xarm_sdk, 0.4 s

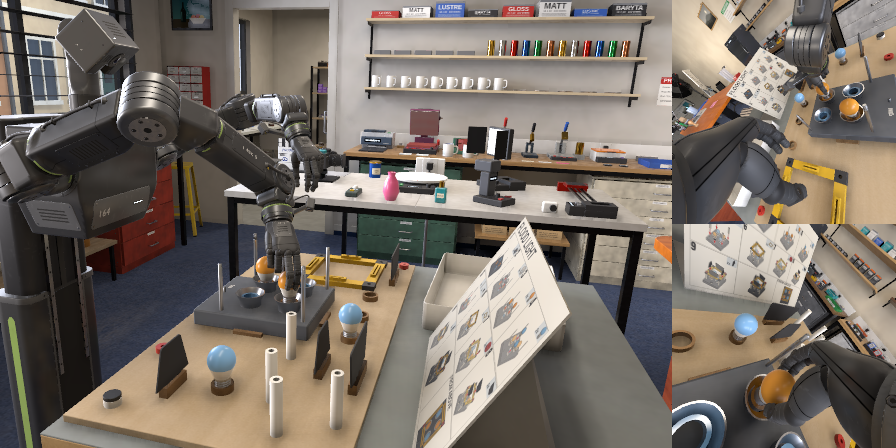R 549 -77 110, -1 0 -100, 52 -85 0, 38, tips 13 14 104, 20 64 106, 5 64 105, -9 36 47, -18 35 43. L 491 195 249, 0 0 -100, -73 68 0, 49, tips 13 -9 104, 20 -70 105, 5 -70 106, -8 -34 55, -18 -32 50. Base. Camera 860 -964 476, -23 94 -26, 97 25 3
right.set_servo_cartesian([549.1, -77.1, 109.9, -179.7, 0.3, 31.3])
right.set_gripper_position(397)
right.move_thumb(12.9, 13.9, 104.3)
right.move_index(20.1, 64.2, 105.6)
right.move_middle(5.1, 64.0, 105.2)
right.move_ring(-8.7, 35.7, 47.1)
right.move_little(-18.2, 35.0, 42.8)
left.set_servo_cartesian([490.9, 195.4, 248.8, -179.9, 0.2, -133.0])
left.set_gripper_position(516)
left.move_thumb(13.2, -8.5, 104.4)
left.move_index(20.1, -69.7, 105.4)
left.move_middle(5.3, -70.3, 105.6)
left.move_ring(-8.1, -34.1, 55.0)
left.move_little(-17.9, -32.5, 49.8)
base.move(0.0, 0.0, 0.0)

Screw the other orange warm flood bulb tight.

right.set_servo_cartesian([549.0, -76.3, 111.5, -180.0, 0.2, 31.9])
right.set_gripper_position(252)
right.move_thumb(13.1, 15.7, 104.4)
right.move_index(19.3, 63.6, 105.6)
right.move_middle(5.0, 63.3, 105.5)
right.move_ring(-8.9, 35.8, 47.0)
right.move_little(-17.9, 35.0, 42.7)
left.set_servo_cartesian([490.7, 195.8, 248.7, -179.9, 0.2, -133.0])
left.set_gripper_position(521)
left.move_thumb(13.6, -8.3, 104.4)
left.move_index(20.1, -69.9, 105.4)
left.move_middle(5.3, -70.5, 105.7)
left.move_ring(-8.1, -34.1, 55.2)
left.move_little(-17.5, -32.7, 49.4)
base.move(0.0, 0.1, 0.0)
